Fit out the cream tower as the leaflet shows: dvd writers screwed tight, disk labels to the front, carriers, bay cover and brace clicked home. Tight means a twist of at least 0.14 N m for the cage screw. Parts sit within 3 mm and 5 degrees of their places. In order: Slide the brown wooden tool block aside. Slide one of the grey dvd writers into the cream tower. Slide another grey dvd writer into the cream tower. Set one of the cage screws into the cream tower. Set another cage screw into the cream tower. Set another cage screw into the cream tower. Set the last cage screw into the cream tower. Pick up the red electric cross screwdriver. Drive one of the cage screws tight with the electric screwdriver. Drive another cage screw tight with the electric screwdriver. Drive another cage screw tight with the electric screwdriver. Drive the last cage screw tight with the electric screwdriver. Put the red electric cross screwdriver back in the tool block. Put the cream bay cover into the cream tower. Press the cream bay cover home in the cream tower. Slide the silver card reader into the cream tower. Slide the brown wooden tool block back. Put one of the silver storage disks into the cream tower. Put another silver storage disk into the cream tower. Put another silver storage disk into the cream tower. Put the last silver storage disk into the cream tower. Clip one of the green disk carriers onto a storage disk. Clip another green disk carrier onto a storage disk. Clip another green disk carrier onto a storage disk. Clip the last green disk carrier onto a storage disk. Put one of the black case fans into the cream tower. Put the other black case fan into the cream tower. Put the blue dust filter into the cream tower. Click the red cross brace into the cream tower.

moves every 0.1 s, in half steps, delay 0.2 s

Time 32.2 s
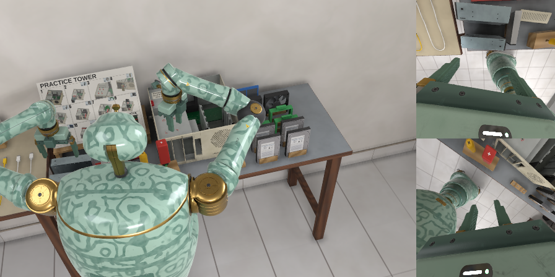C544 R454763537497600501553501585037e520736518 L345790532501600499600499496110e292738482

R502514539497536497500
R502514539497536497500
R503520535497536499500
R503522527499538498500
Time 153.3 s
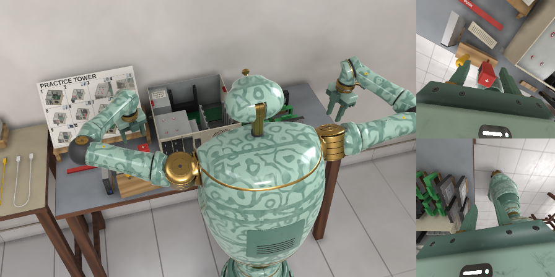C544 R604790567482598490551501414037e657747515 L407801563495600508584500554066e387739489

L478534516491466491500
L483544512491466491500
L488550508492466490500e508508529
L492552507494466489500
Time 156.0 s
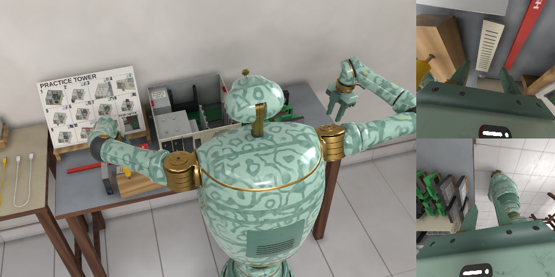C544 R604790567482598490551501414037e657748515 L396846574531595503490500600066e395759510

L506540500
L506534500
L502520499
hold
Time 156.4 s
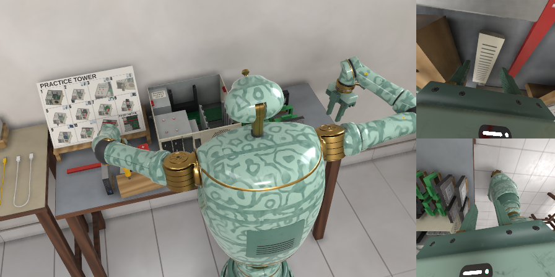C544 R604790567482598490551501414037e657748515 L398857574532595503490500599066e397766512

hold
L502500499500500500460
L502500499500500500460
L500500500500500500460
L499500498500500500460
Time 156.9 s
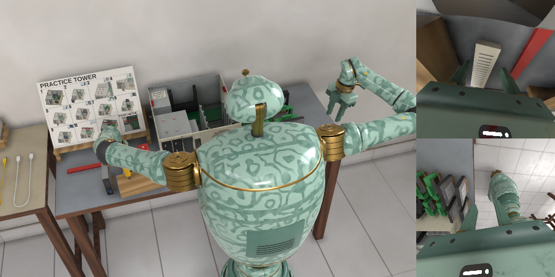C544 R604790567482598490551501414037e657748515 L398859574532595504489500599066e398767513

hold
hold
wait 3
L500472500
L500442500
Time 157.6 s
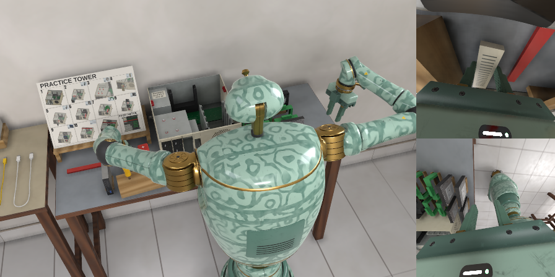C544 R604790567482598490551501414037e657748515 L398859573532595504489500599040e398767513

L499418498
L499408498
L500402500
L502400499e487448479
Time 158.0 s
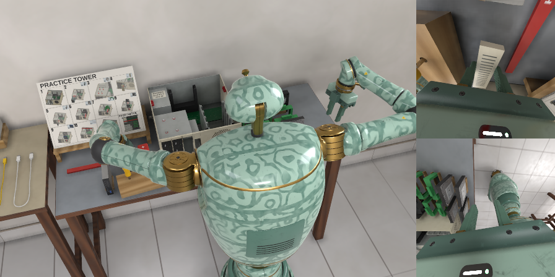C544 R604790567482598490551501414037e657748515 L398848573531595504489499599040e394761509

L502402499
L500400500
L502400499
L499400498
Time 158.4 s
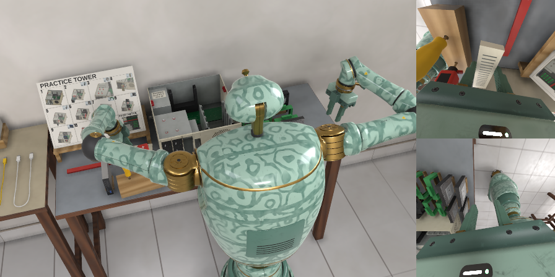C544 R604790567482598490551501414037e657747515 L398827574531595504489499599040e391750503

L499402498
L502406499
L502422499
L502444499
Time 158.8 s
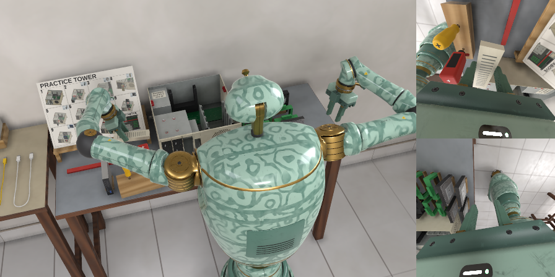C544 R604790567482598490551501414037e657747515 L398806573531595504489499599040e390743500

L500470500e505482503
hold
hold
hold
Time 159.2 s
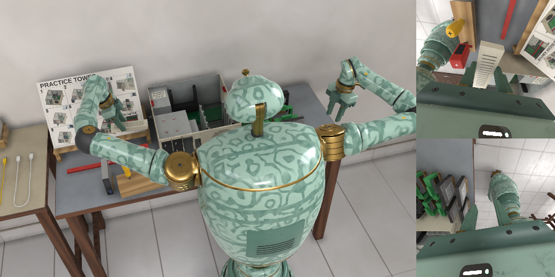C544 R604790567482598490551501414037e657747515 L398793573531595503489500599040e390738499

B499501504
B495506517
B490513535
B485518550
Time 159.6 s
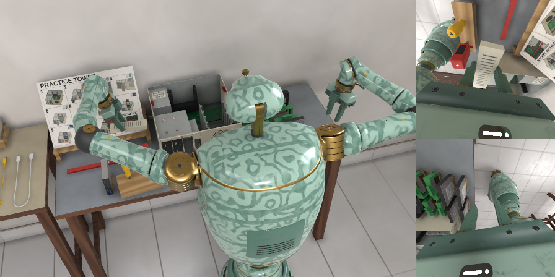C544 R603790567482598490552501414037e657747515 L397793572531595504488500599040e390737499

B482521558
B482522560
B483520555
B487516545
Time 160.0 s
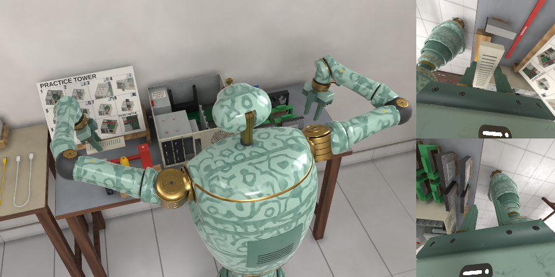C544 R580790569484598487564501423037e643748526 L376793542531595509473500596040e382737473

B492510529
L503498503
hold
hold
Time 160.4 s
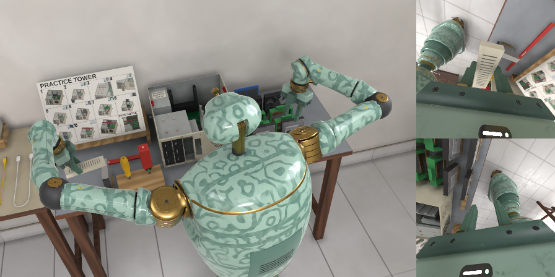C544 R563789569486598486573500431037e629748534 L363793518530595512462500593040e377737446

hold
hold
hold
hold
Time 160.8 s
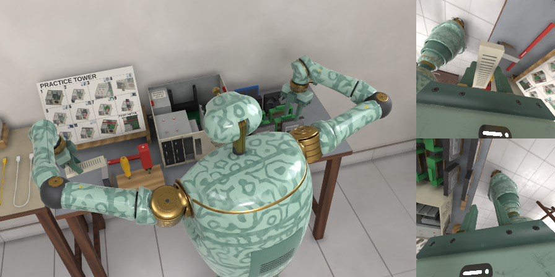C544 R564790569486598486572501431037e629748534 L364793519529595512463500593040e377737446

L523508482496508508500
L545516464492518515500
L554520472492524520500
L555522488492528521500
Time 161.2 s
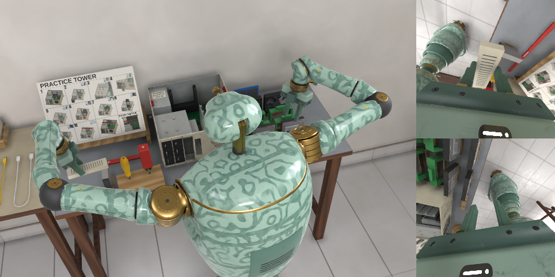C544 R564790570486598485572500431037e629748534 L367795517526596509466500594040e377737444

L556526503495528523500
L556526509496528525500
L554524511498528526500
L552522512500528525500
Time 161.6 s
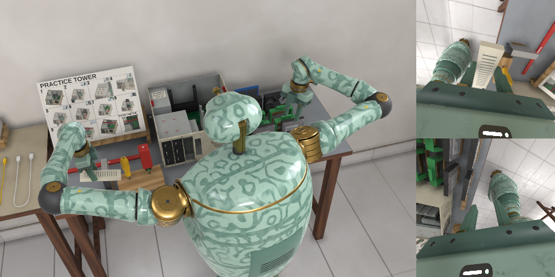C544 R564790570486598486572500431037e629748534 L379800515510600501486500599040e377737441

L553522514499528523500
L553522514502528525500
L553522514504528524500
L553522514504528524500
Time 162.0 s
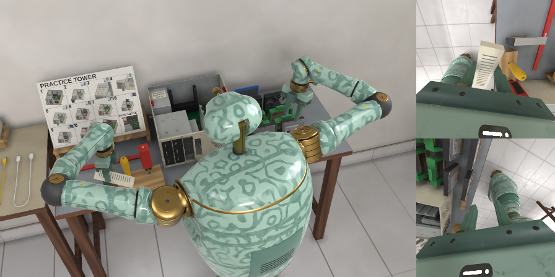C544 R564790569486598486572501431037e629748534 L391805518491600500508501600040e377736448

L554520516506528523500
L554520516508528525500
L554522518508528525500
L554520518509528522500
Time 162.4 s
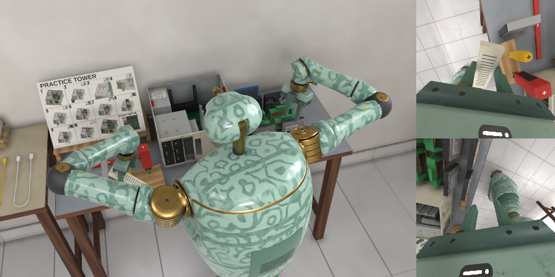C544 R564790569486598486572501431037e629748534 L403810521473596508529500596040e379735457

L556520517511528522500
L556520517512528523500
L557520519513528521500e537506572
R496500499500500500462 L558520521513528521500e538514572
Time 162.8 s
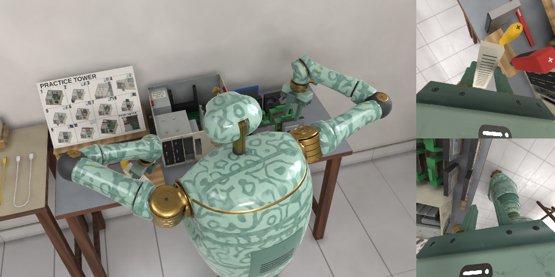C544 R564790569486598486572501431037e629748534 L413814524461590521546500589040e383736470

R472506499503498497500 L557520519515528520500e533536563
R442512498506496494500 L557520519517528520500e527568550
R419518497509494491500 L557520519518528517500e515614525
R405522498511492490500 L557520519518528517500e511634507
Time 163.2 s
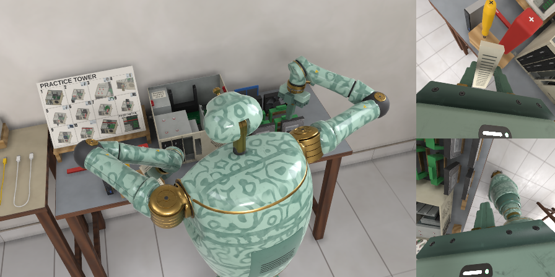C544 R560791569487598487573500432000e628749536 L427819529453578541566500575040e391740485

R400522497513492489500 L559520518520528516500e520622504
R400522497513492489500 L561518520522528516500e528602503
R402522497513492489500 L561518520522528516500e532588500
R402522497514492491500 L561518518522528516500e530576496
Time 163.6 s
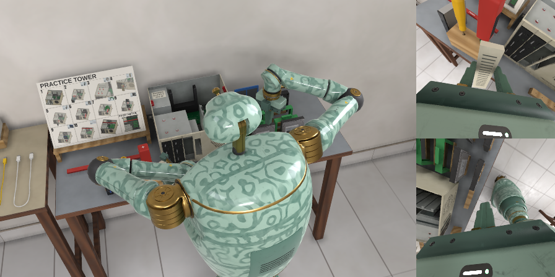C544 R539795569496600495577500436000e612758554 L441824533455565561580499560040e395765490

R400522497514492491500e392502549 L559520520523530513500e531560498
R400522497514492491500e390488543 L561522524523530511500e531544504
R400522497514492491500e391478532 L557526538522530510500e532526515
R401520499513492494500e389474522 L551530557522528510500e532512521
